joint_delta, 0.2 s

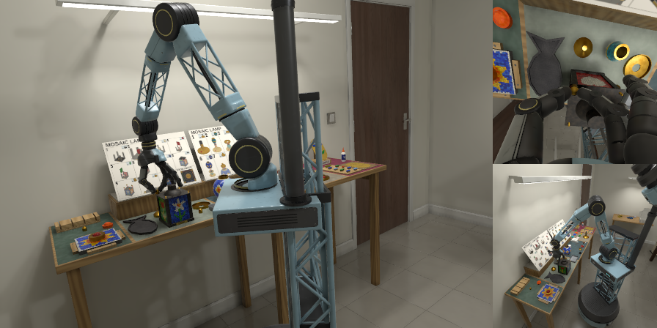R joints 7 21 -28 124 12 38 96, 493 -271 154, -2 -3 -100, -75 -66 3, 9, tips 0 -18 175, 30 94 176, 0 14 176, -30 97 175. Torso joints 521. Base. Camera 20 1085 502, 5 -98 -20, -100 -4 -9

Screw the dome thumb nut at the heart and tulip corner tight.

R493507490496505506535491t500521491i500500500m500469484r500498501 B500500500
